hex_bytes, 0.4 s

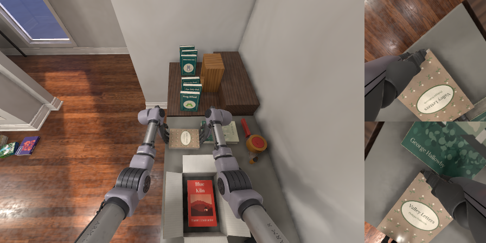R 62 735 392, -92 38 1, 38 92 -1, 28, tips 56 104 75, 30 142 98, 5 152 104, -20 143 100, -44 120 88. L -36 735 393, 92 38 -2, 38 -92 -1, 29, tips 56 -104 74, 30 -143 97, 5 -153 101, -20 -144 97, -44 -123 85. Base. Head 0 58. Camera 837, 0 85 53, 100 0 0

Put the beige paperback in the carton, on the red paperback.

7FF7CF88B800800800B4680080080080380D7F68008037EF8038117F380080080080383D8B6800800800B1D8008008008008008008008008008007F37FE800800800800800800800800
